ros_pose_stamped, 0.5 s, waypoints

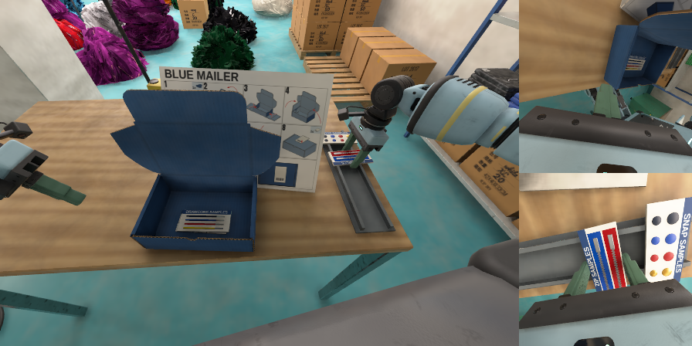R 573 -394 27, 0 14 -99, 99 -12 -1, 57. L 499 285 140, -15 -54 -83, -21 -80 56, 0. Base. Head -13 50. Camera 206 -17 473, 63 -15 -77, -23 -97 0
right_pose: {position: {x: 0.5731, y: -0.3935, z: 0.0270}, orientation: {x: -0.748, y: -0.660, z: -0.049, w: 0.052}}
right_gripper: {position: 0.0571}
left_pose: {position: {x: 0.4987, y: 0.2852, z: 0.1398}, orientation: {x: 0.949, y: -0.124, z: -0.041, w: 0.289}}
left_gripper: {position: 0.0000}
base: {forward: 0.0000, left: 0.0000, turn_left: 0.000}
head: {pan: -0.228, tilt: 0.872}

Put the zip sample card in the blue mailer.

right_pose: {position: {x: 0.5236, y: -0.3816, z: 0.0915}, orientation: {x: -0.748, y: -0.660, z: -0.049, w: 0.052}}
right_gripper: {position: 0.0490}
left_pose: {position: {x: 0.4986, y: 0.2854, z: 0.1396}, orientation: {x: 0.950, y: -0.125, z: -0.038, w: 0.285}}
base: {forward: 0.0001, left: 0.0002, turn_left: 0.000}
head: {pan: -0.231, tilt: 0.872}
